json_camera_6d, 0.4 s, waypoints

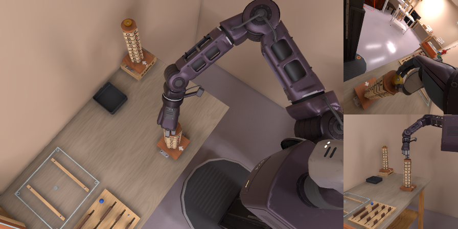R 3 42 839, 1 32 95, -24 92 -31, 19, tips 5 23 103, 20 55 105, 5 56 105, -8 35 47, -18 35 43. Base. Camera 1083, 0 -32 -95
{"arm": {"position": [0.003, 0.042, 0.839], "rotation": [0.971, 0.224, -0.080, -0.237, 0.922, -0.306], "gripper": 0.019, "thumb": [0.005, 0.023, 0.103], "index": [0.020, 0.055, 0.105], "middle": [0.005, 0.056, 0.105], "ring": [-0.008, 0.035, 0.047], "little": [-0.018, 0.035, 0.043]}, "base": [0.000, 0.000, 0.000]}

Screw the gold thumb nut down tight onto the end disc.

{"arm": {"position": [0.004, 0.041, 0.839], "rotation": [0.969, 0.232, -0.082, -0.246, 0.919, -0.308], "gripper": 0.017, "thumb": [0.005, 0.022, 0.103], "index": [0.021, 0.056, 0.105], "middle": [0.005, 0.057, 0.105], "ring": [-0.008, 0.035, 0.047], "little": [-0.018, 0.034, 0.043]}, "base": [0.000, 0.000, 0.000]}
